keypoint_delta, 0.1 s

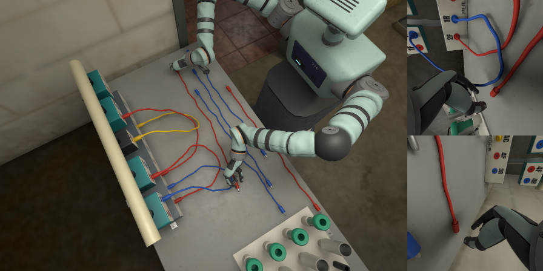R -148 862 672, -33 70 64, -89 0 -46, 11, tips 13 23 104, 13 56 105, 6 37 62. L 118 862 107, 45 69 -56, 78 0 62, 12, tips 13 -22 104, 13 -56 105, 5 -37 62. Base. Camera 912, -2 94 34, 100 2 0

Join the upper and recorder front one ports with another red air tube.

R499509499504500503496500498t500500500i500500500m500500500 L510509506489499485476499488t500500500i500500500m500500500 B500500500
